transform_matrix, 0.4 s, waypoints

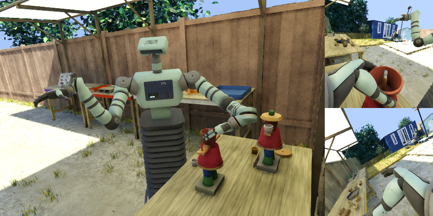R 576 -461 540, 93 25 -26, 26 -96 0, 81, tips 13 -22 96, 18 100 98, 4 101 98. L 513 236 288, -57 -50 -65, -65 76 -2, 68, tips 12 6 104, 17 -76 106, 4 -72 106. Base. Camera 1473 23 728, -96 -1 -28, 2 100 -8
right matrix: 0.250 0.263 0.932 0.576 0.072 -0.965 0.253 -0.461 0.966 0.004 -0.260 0.540; gripper: 0.081; thumb: 0.013 -0.022 0.096; index: 0.018 0.100 0.098; middle: 0.004 0.101 0.098
left matrix: -0.505 -0.645 -0.573 0.513 -0.411 0.764 -0.498 0.236 0.759 -0.016 -0.651 0.288; gripper: 0.068; thumb: 0.012 0.006 0.104; index: 0.017 -0.076 0.106; middle: 0.004 -0.072 0.106
base: 0.000 0.000 0.000

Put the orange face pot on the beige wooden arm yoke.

right matrix: 0.250 0.260 0.933 0.576 0.070 -0.966 0.250 -0.460 0.966 0.003 -0.260 0.540; thumb: 0.013 -0.022 0.097; index: 0.018 0.100 0.097
left matrix: -0.508 -0.646 -0.569 0.513 -0.405 0.763 -0.504 0.236 0.760 -0.025 -0.649 0.287; gripper: 0.074; thumb: 0.011 0.009 0.104; index: 0.017 -0.079 0.106; middle: 0.004 -0.076 0.106
